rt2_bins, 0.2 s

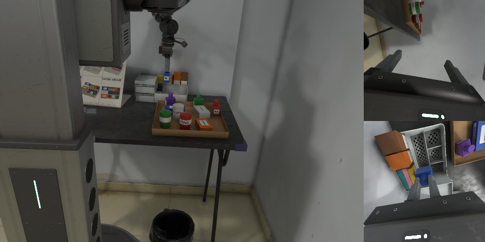R 684 -277 882, 0 0 -100, -100 6 0, 20. L 81 -57 826, 30 -95 -9, -30 -18 94, 110. Base. Camera -673 -302 1193, 91 -5 -41, -2 -100 6

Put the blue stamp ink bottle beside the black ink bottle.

0 128 128 119 128 128 128 214 128 128 128 128 128 128 0 128 128 128
